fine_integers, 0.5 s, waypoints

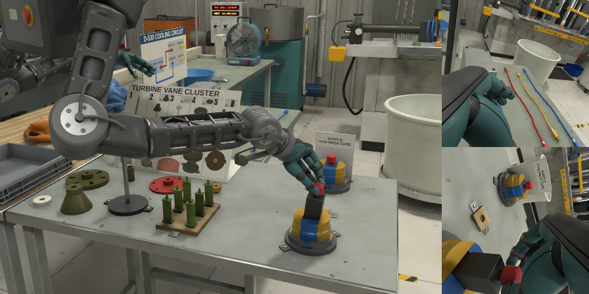R 326 -558 148, 29 -56 -78, 88 48 -2, 20, tips 15 28 124, 23 64 125, 5 63 125, -10 43 56. L 425 311 287, 33 -72 -61, -91 -41 -1, 96, tips 15 12 123, 21 -106 124, 4 -106 125, -13 -107 122. Camera -445 -1099 580, 62 70 -34, 75 -67 -1
32599,-55782,14787,12807,21767,-4768,2007,1521,2821,12384,2308,6391,12524,455,6265,12458,-1003,4297,5581,42546,31136,28687,20571,-13445,10268,9600,1503,1196,12309,2112,-10563,12425,397,-10617,12531,-1257,-10692,12153

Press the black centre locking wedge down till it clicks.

32313,-55112,13838,12414,21235,-5209,536,1722,6119,10984,2070,4484,11818,547,4661,11755,-999,4214,5632,42560,31106,28686,20571,-13442,10271,9600,1503,1195,12310,2112,-10562,12425,397,-10616,12531,-1257,-10691,12153
